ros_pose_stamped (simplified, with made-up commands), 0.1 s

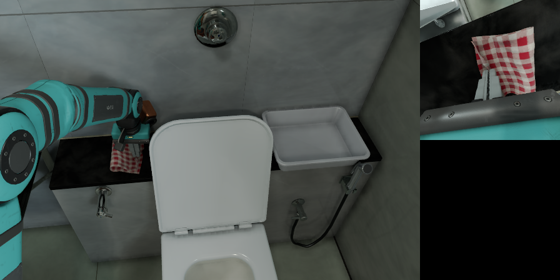R 702 -476 600, 4 -2 -100, 46 89 0, 2. Camera -59 -315 1464, 59 -34 -73, -48 -87 2
pose: {position: {x: 0.7024, y: -0.4758, z: 0.5998}, orientation: {x: 0.238, y: 0.971, z: -0.005, w: 0.024}}
gripper: {position: 0.0017}

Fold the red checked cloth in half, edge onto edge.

pose: {position: {x: 0.6997, y: -0.4800, z: 0.5949}, orientation: {x: 0.238, y: 0.971, z: -0.005, w: 0.024}}
gripper: {position: 0.0003}
